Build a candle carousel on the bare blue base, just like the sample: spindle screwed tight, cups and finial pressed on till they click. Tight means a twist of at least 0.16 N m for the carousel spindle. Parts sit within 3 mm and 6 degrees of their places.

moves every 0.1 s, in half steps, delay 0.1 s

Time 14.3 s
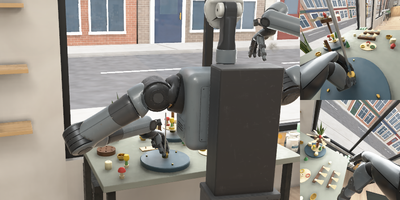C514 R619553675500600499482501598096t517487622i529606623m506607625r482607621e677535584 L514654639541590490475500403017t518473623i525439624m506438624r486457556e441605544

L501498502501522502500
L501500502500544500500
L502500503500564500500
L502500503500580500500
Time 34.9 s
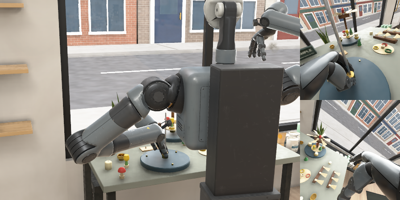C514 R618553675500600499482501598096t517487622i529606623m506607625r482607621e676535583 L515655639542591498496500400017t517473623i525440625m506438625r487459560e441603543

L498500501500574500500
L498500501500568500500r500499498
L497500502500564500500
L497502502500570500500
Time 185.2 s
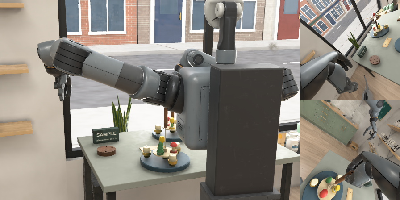C514 R516603639497600497402497480006t517535624i525558625m506557625r486543556e625583639 L410588627500600500492500400048t517485624i526421625m506421625r487460567e443535523

R500570500
R500570500i499492497
R500566500
R501550502
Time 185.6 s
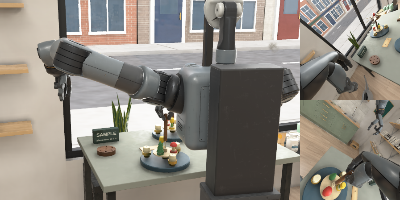C514 R516618639497600497402497480006t517535624i524558625m506556624r486543556e627590637 L410588626500600500492500400048t517485624i526421625m506421625r487460567e443535523

R501532502 L501500502
R501520502
R501514502
R501508502
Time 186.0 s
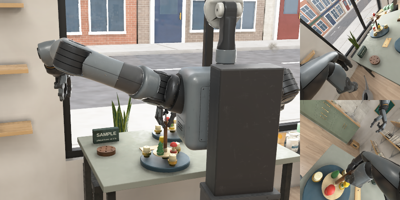C514 R516623639497600497402497480006t518535624i524558625m506556624r486543556e627592635 L410588627500600500492500400048t517485624i526421625m506421625r487460567e443535523

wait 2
Rt501506498i500496499m500498499
R501500502t500499500i500499500m500499500
Ri500501500m500501500
Rt500498500i500501500m500502500
Rt500498500i500502500m500503500
Rt500497500i500502500m500503500
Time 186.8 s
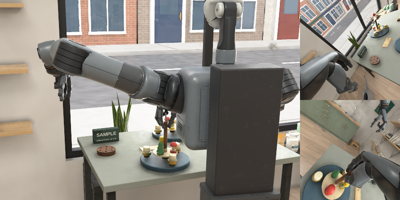C514 R516623639497600497402497480010t518533624i525560625m506558625r486543556e627592635 L410588627500600500492500400048t517485624i526421625m506421625r487460567e443535523

Rt500494500i501507499m500508500r500499504
Rt500496500i501507499r500499505
Rt499497500i500504500r500499505 L499500498
Rm500501500r500499505
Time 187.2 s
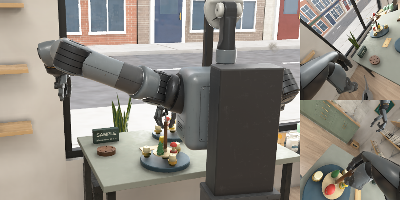C514 R516623639497600497402497480022t517528624i525567624m506566625r487542560e627592635 L410588627500600500492500400048t517485624i526421625m506421625r487460567e443535523

R499490498i500499500r500499505 L505504504500498500500t500505500i500495500m500495500
R499476498r500499504 L513512513t500511500i501489500m500489500
R500464503 L524526525500496500500t500516500i501485500m500485500
R499458508 L536542538500492500500t500518500i502484500m500483500
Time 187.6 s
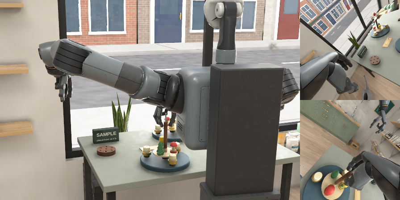C514 R516620639497600497402497480023t517527624i525566624m506566625r487540566e627591636 L411590628500600500493500400062t517492624i527413625m506413625r487460567e442535524

R495458524 L545558549500486500500t500517498i502484498m500483499
R491464547 L552572558500480500500t500511498m500488499
R487468565 L556580563500476500500i501494498
R487470575 L560582565500476500500i500497500
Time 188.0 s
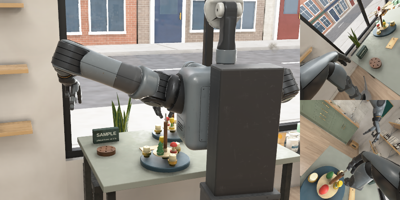C514 R514611646497600497402497480023t517527624i525566624m506566625r487540566e623586639 L421604639500600499506499400096t517511622i529396624m506394625r487460567e438537532

R498470572500502500500 L560582562500474500500
R518470559500506500500 L559582561503472500500t500501500
R551472547500510500500 L558584559503472500500
R584474537503512500500e568486490 L558586559503472500500
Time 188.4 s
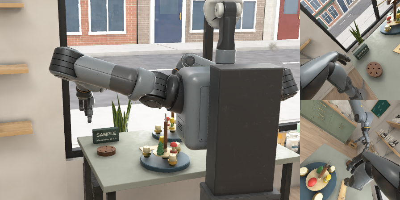C514 R516605661497600497402497483023t517527624i525566624m506566625r487540566e623582640 L434622653501600499525499403096t517513622i529393623m506393624r487460567e433547546

R605478525502516499500 L553590553501474502500
R615480515500518500500 L545594546501476502500e495570572
R618484505499520498500 L532588536501480502500
R617486498500522497500 L520574523501486502500
